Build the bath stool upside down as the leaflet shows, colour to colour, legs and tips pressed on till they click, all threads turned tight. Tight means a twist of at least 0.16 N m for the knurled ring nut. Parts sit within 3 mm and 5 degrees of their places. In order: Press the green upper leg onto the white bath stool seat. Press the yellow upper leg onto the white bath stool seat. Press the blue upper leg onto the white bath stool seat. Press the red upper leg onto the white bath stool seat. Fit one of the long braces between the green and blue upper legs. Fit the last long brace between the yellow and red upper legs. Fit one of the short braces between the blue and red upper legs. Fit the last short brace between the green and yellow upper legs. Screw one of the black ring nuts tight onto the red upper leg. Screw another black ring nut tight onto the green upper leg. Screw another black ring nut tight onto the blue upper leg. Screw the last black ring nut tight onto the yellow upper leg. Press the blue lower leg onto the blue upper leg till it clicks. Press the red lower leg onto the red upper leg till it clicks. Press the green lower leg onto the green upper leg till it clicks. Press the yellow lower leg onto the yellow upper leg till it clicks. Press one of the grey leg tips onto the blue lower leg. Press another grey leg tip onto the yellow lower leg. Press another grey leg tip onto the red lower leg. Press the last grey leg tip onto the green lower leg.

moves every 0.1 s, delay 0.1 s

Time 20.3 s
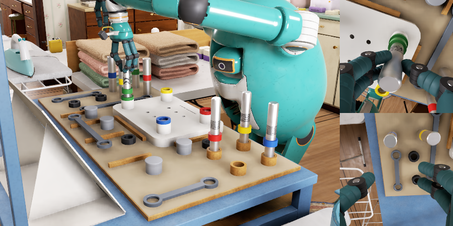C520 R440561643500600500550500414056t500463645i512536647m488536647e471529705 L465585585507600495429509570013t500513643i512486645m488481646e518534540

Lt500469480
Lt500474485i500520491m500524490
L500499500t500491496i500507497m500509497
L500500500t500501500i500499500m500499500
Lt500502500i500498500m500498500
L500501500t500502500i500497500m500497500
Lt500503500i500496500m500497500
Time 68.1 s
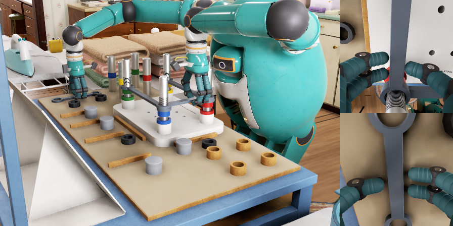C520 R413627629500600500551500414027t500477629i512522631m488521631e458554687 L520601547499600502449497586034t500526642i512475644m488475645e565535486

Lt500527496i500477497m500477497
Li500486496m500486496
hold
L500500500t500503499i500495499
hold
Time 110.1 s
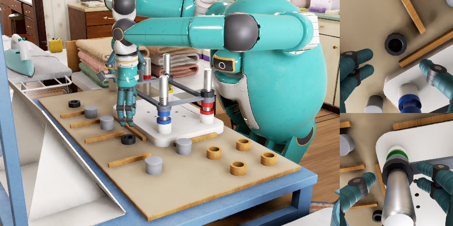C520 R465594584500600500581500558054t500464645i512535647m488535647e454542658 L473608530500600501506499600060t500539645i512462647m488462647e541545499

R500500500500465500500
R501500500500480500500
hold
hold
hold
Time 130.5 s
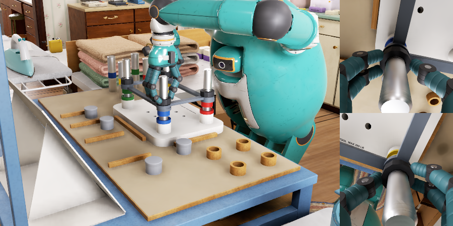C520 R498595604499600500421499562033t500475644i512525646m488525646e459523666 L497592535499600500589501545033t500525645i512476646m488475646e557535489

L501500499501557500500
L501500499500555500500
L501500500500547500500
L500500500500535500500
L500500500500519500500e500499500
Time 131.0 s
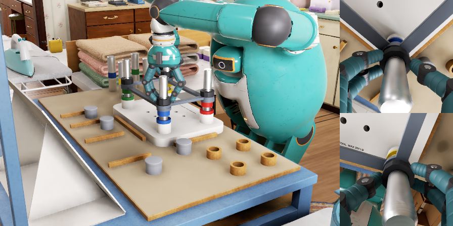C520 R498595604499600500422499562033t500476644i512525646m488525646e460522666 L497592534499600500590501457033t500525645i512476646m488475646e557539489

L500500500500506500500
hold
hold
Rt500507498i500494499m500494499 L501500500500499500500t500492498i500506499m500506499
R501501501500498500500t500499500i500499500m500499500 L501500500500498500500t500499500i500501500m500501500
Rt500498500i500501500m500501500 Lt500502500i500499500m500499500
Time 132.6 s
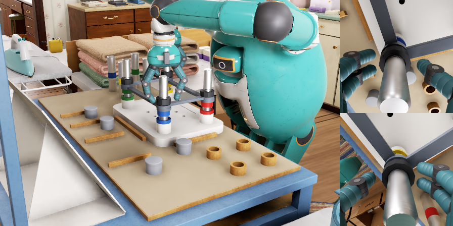C520 R498594604499600499402499482053t500464646i512534646m488535647e458526667 L498592535500600500591500541054t500536645i512465646m488466647e557535489

R499500501500445500500 L499499500499442500500
R499499500500445500500e499504501 L499499500500442500500
R498499500500446500500 L499500501500443500500
R498499500500446500500 L500501500500442500500e501492502
R499499500499446500500 L500500500500442500500
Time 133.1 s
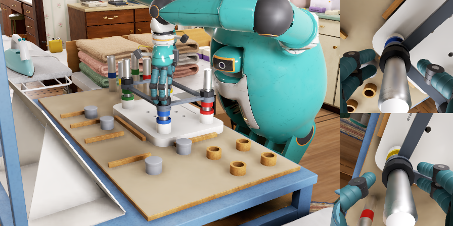C520 R497594604500600499455499410053t500464646i512534646m488535647e457529668 L497592535499600500517500598054t500536645i512465646m488466647e557533490

R499499499499445500500 L500499500500442500500
R499500499500445500500 L500501499500442499500e499493503
R499500499500446501500 L499500499500442499500
R499500499500446501500e498504498 L499500500500442500500
R500500499500445500500 L500500500500442500500
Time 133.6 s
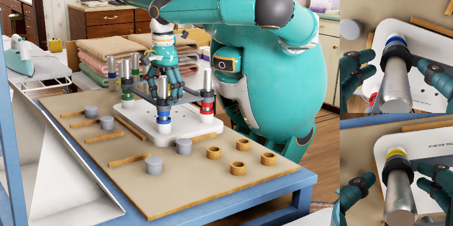C520 R497594604501600499553499415053t500464646i512534646m488535647e456534668 L497592535500600501421499561054t500536645i512465646m488466647e558528491

R500500499500446500500 L500500499500443500500e501491503
R500500499499445500500 L499499499499442500500
R500500499499446500500 L500500499500443499500
R500500499500446501500 L501501500500443499500e501492503
R500500499500446501500 L500499500500442500500
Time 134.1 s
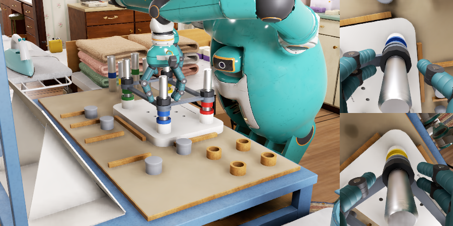C520 R497594604502600500600498502053t500464646i512534646m488535647e455538666 L497593534500600500409500458054t500536645i512465646m488466647e558525492

R501500499499445500500 L500500500500442500500
R501500500499446500500e499506498 L501500499500444500500
R501500500500446501500 L501500500500453500500
R501500500500445501500 L501500500500465500500e501491504
R501500500499445501500 L500500500500480500500
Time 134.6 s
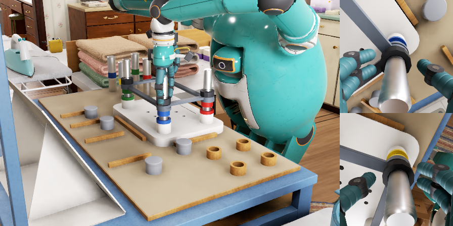C520 R497594603501600501551499586053t500464646i512534646m488535647e454542664 L497592534499600500488500401054t500536645i512465646m488466647e559521494

R501500501499448501500
R501500500500456500500e500504497
R501500500500467500500
R500500500500482500500
R500500500500494500500
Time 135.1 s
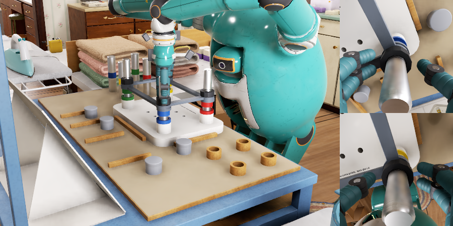C520 R497594603500600500465500593053t500464646i512534646m488535647e454546663 L497592534499600500506500400054t500536645i512465646m488466647e559519494

R500500500
hold
Rt500504500i500496501m500495500 Lt500496500i500504500m500504500
R500500500500501500500t500512500i500489501m500488500 L500500500500501500500t500488500i500512500m500512500
R500500500500502500500t500512500i500488500m500488500 L500500500500502500500t500488500i500512500m500512500
Rt500505499i500497499m500496499 Lt500497500i500502500m500502500
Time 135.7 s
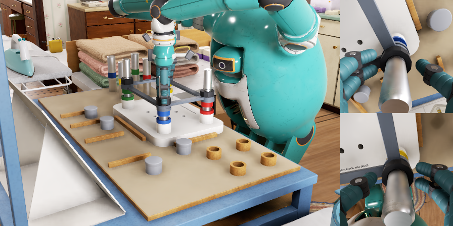C520 R497594603500600500463500593045t500468646i512531647m488531647e454546663 L497592534499600500505500400046t500532646i512469647m488469647e559519494

Rt500509497i500493498m500493498 Lt500493498i500504499m500505499
Rt500514495i500489497m500488496 Lt500487495i500508497m500509497
R500500500500502500500t500515495i500488497m500487496 L500500500500502500500t500484495i500512497m500512497
R500500500500512500500t500515495i500488497m500487496 L500500500500512500500
R500499500500524500500 L500499500500525500500t500485495i500512497m500513496
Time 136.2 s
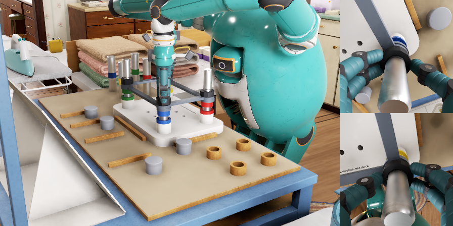C520 R497594603500600500467500594033t500475645i512525646m488525646e454546663 L497593534499600500500500400033t500526645i512476646m488475646e559519494

R500499500500538500500m500487497 L500500500500540500500t500484495i500511497
R500500500500548500500 L499500500500552500500
R500500500500553500500e501490503 L499500500500557500500m500512497
R500500500500555500500 L500500501500558500500
R500500500500555500500 L500500501500558500500e499506497
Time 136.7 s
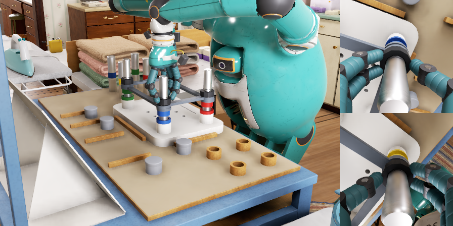C520 R497594604500600500546500589033t500475645i512525646m488525646e454543664 L497593534500600501424500435033t500525645i512476646m488475646e558523493

R500499500500554499500 L500500501500558500500
R500500501499555500500 L500500501500558501500
R500500500500554500500e502489503 L501500501500558501500
R500500500500554500500 L501500501500558500500
R500500500500555500500 L501500501500558500500e500505498
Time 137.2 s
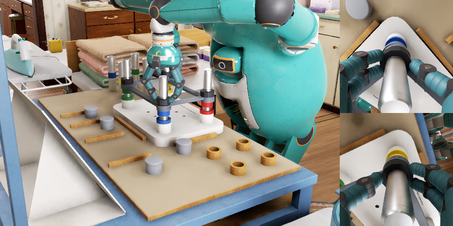C520 R497594604500600500600500507033t500475645i512525646m488525646e455538665 L497593535499600500407499537033t500525645i512476646m488476646e558528491

R500500501500555500500 L501500501501558500500
R500500501500555500500 L501500501501559500500
R501500500500555500500 L501500500500558500500e500506498
R501500500500555500500 L501500500500558500500
R501500500500554500500 L501500500500558500500
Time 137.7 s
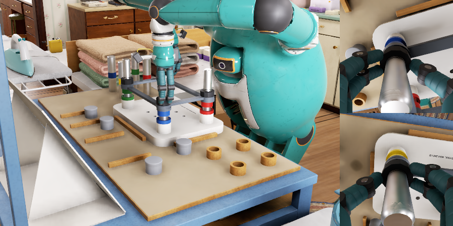C520 R497594604499600500558500418033t500475645i512524646m488524646e456534666 L497593535500600500489500599033t500525645i512476646m488476646e557531490

R501500500500555499500e503490503 L501500500501558500500e500506498
R501500500500555499500 L501500500501558500500
R501500500500555500500 L501500500501558500500
R501500500500554500500 L501500500500558501500e501505498
R501500500500554500500 L501500499500558501500
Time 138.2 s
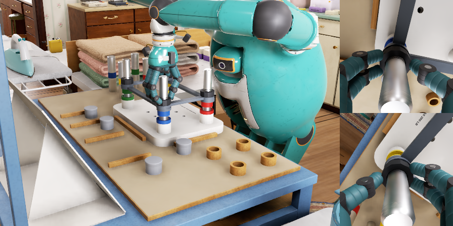C520 R497594604500600500460500409033t500475645i512524646m488525646e457530666 L497593535500600500583500555033t500525645i512476646m488475646e557535489

R501500500500554500500 L501500499500557500500
R501500500500554500500e503490500 L500500499500556499500
R500500500500554500500 L500500500500547500500
R500500500500555500500 L501500500500535500500
R500500500500554500500 L501500500500519500500
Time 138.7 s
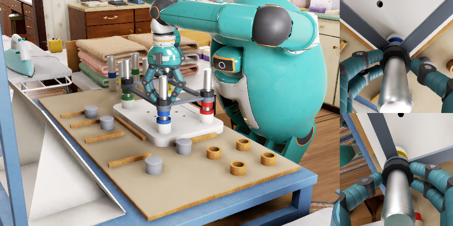C520 R498594604500600500401500486033t500475645i512524646m488525647e458526667 L497593534499600500593501462033t500525645i512476646m488475646e557538489

R500500500500553500500e503492500 L500500500
R501500500500544499500 Le501496500
R501499500500533499500
R500500500500518500500
R501500500500506500500
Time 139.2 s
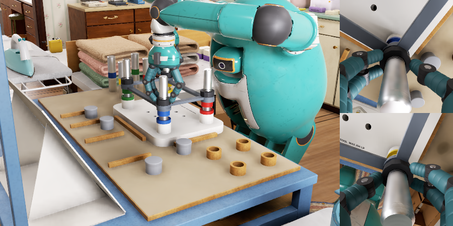C520 R497594604500600500421500562033t500475645i512524646m488525647e460522667 L497593534499600500588501452033t500525645i512476646m488475646e557538489

hold
hold
R501500500500499500500t500508498i500494499m500493498 L500500500500499500500t500492498i500506499m500507499
R501500500500498500500t500501500i500500501m500499500 L500500500500498500500t500499500i500500501m500501500
R501500500500498500500t500498500i500501500m500501500 Lt500501500i500498500m500498500
Rt500497500i500502500m500503500 Lt500503500i500497500m500497500
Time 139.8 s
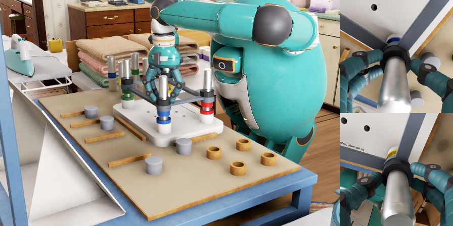C520 R498594603500600500422500562035t500474645i512526647m488526647e460522666 L497593534499600500589501454035t500526645i512475647m488474647e557538489

R500500500t500496500i500503500m500504500 Lt500503500i500496500m500496500
R500500500500498500500t500492500i500508500m500509500 L501500500500498500500t500508500i500492500m500492500
R500500500500488500500i500509499m500507500 L501500500500488500500
R500500500500475500500i500506500 L500499500500475500500t500506500
R500500500500460500500 L499499501500460499500
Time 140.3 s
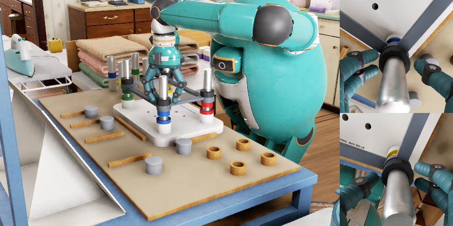C520 R498594604500600500417500555049t500467645i512533647m488533647e459523666 L498593534499600500592501461049t500533645i512468647m488467647e557538488

R500500501500448500500t500499500e498505501 L500500501500449499500
R500500501500443500500 L500500501500444500500i500499500
R500500501500443500500 L500500500500443500500
R500500500500443500500 L500502500500442500500e500492502
R499500500500442500500e497507501 L499500500500442500500
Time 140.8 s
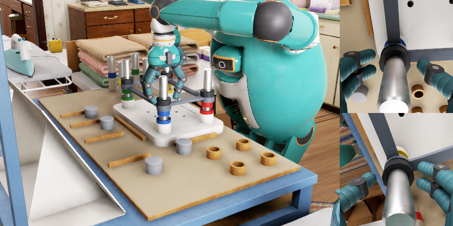C520 R498594604500600500406500466053t500465645i512535647m488535647e458526666 L498593535500600500587500550054t500536645i512465646m488465647e557536489

R499500501500442500500 L500499501500442500500
R499499500500442500500 L500499500500442500500
R500500500500442500500e498507500 L499499500500442500500e501491502
R500501500500443500500 L499500500500443499500
R499500500500442500500 L499500500500442499500
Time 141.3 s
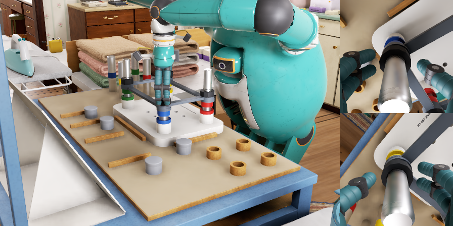C520 R497594604500600500486500401053t500465645i512535647m488535647e457531666 L497593535499600501496499600054t500536645i512465646m488465647e558532490

R499500500500442500500 L500501500499442500500
R499500499500443500500e499506499 L500499500499442500500e500492501
R500500499500443500500 L500500499500443500500
R500500500500443500500 L499500499500443500500e501490503
R500500500500442500500 L500500499500442500500
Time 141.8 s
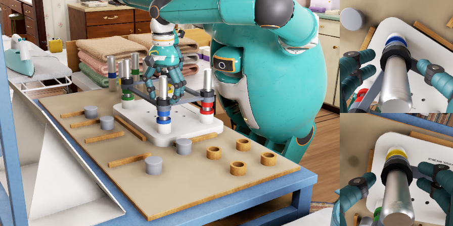C520 R497594604500600500581500441053t500465645i512535647m488535647e456535666 L497593535499600500410499543054t500536645i512465646m488465647e558528491

R500500499499442500500 L500499500500442500500
R500500499500441501500e498507497 L500500499500441499500
R500500500500442501500 L500500499500442500500
R500500500500443500500 L500500500500443500500e500491504
R500500499500443500500 L501500500500443500500
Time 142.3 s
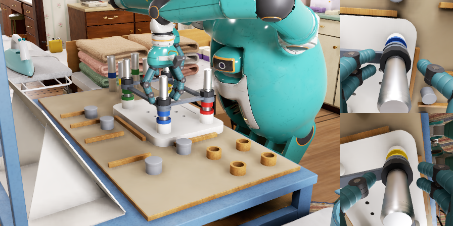C520 R497594604500600500589500545053t500465645i512535647m488535647e454540665 L497593534499600500421500439054t500536645i512465646m488465647e558524492

R500500499500444500500 L500499500500444500500
R500500500500453500500e499505499 L501501500500453499500
R500500500500465500500 L500500500500465500500e500494503
R500500500500481501500 L500500500500481500500
L500499500500494500500
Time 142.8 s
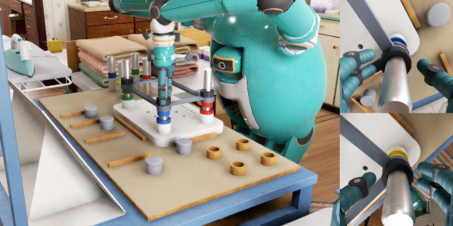C520 R497594603500600500519500598053t500465645i512535647m488535647e454544664 L497593534499600500500500400054t500536645i512465646m488465647e559520494

R500500500500499500500 L500500500500499500500
hold
hold
R500500500500501500500t500504501i500496500m500496500 L500500500500502500500t500496500i500504500m500504500
R500500500500502500500t500511501i500488500m500488500 Lt500488500i500512500m500512500
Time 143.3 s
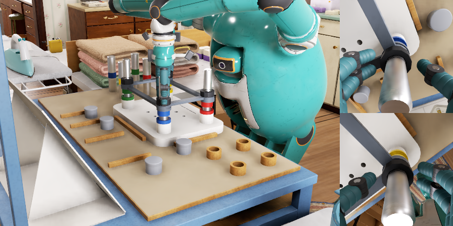C520 R497594603500600500513500599053t500465645i512535647m488535647e454544663 L497593534499600500506500400054t500536645i512465646m488465647e559520494

Rt500512500i500488500m500488500 L500500499500501500500t500488500m500512500
R500500500500501500500t500503499i500497499m500497499 Lt500497500i500502500m500502500
Rt500507497i500495498m500494498 L500500500t500494498i500504499m500505498
R500500500500502500500t500513496i500491497m500490497 L500500500500502500500t500488496i500509497m500510497
R500500500500512500500t500516495i500488497m500487497 L500500500500512500500t500484495i500512497m500513497
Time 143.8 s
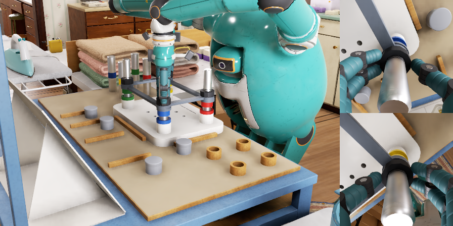C520 R497594604500600500516500599036t500473645i512526646m488526646e454544663 L497593534499600500504500400037t500527645i512473646m488473647e559520494

R500499500500525500500 L500500500500525500500m500512497
R500499500500540500500t500515495i500488497 L500500500500540500500t500485495i500512497m500513497
R500500500500552500500 L500500500500551500500e499506498
R500500500500557500500m500487496 L500500501500555500500
R500499501499558500500e503489503 L500500501500557500500
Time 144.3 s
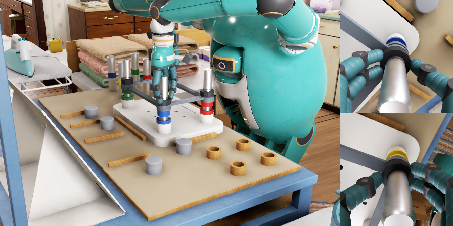C520 R497594604500600501566500575033t500475645i512525646m488525646e454542664 L497593534500600500450500414033t500525645i512476646m488475646e558523493

R500499500500557500500 L500500501500557500500
R500500500500558499500 L500500501500557500500e499506498
R500500500500558500500 L500500501501557500500
R501499500500558500500 L500500501501557500500
R501499500500558500500e502490502 L501500501500557501500e500506497
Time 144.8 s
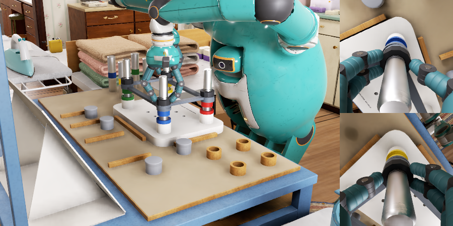C520 R497594604500600500594500466033t500475645i512525646m488525646e455536666 L497593534500600500401500513033t500525645i512476646m488476646e558528491

R501500500500558500500 L501500501500557501500
R501499500500558500500 L501500501500557500500
R501499500500558500500 L501500500500558500500e499505499
R501500500500558500500 L501500500501557500500
R501500500500558500500e502491502 L501500500501557500500
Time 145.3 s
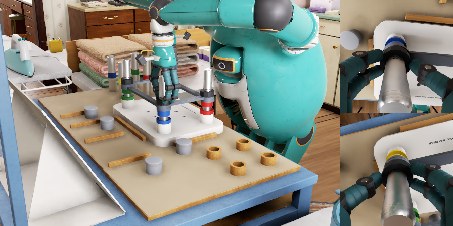C520 R497594604500600500524501403033t500475645i512524646m488525646e456533666 L497593535500600500454500589033t500525645i512476646m488476646e557530490

R501499500500558500500 L501500500500557500500
R501499500500558500500 L501500500500557501500
R501500500500559500500e503491500 L501500500501558500500
R501500500500558500500 L501500500501557500500
R500499500500558500500 L501500500500557500500e500503499
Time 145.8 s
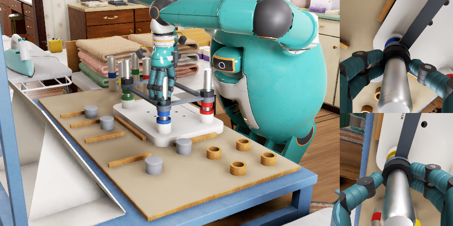C520 R498594604500600500425500433033t500475645i512525646m488525646e457528666 L497593535500600500556500583033t500525645i512476646m488476646e557534489

R500499499500558500500 L501500500500556500500
R500500500500558500500e504490500 L501500500500547500500
R500500500500556500500 L501500500501535500500
R501499500500547500500 L501500500501520500500
R500499500500536500500
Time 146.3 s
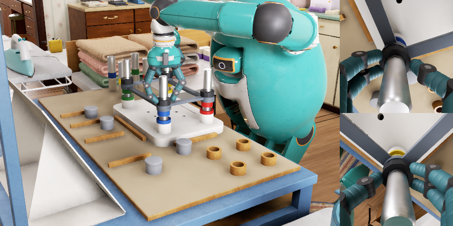C520 R497594604500600500409500542033t500475645i512525646m488525646e459523666 L498593534499600500600501505033t500525645i512474646m488476646e558537489

R500500500500520500500 L500500503500503500500
hold
hold
R501499500500499500500t500511497i500492498m500491498 Lt500489497i500511498m500507498
R501499500500498500500t500504499i500497499m500497499 L501499503t500496499i500504499m500502499
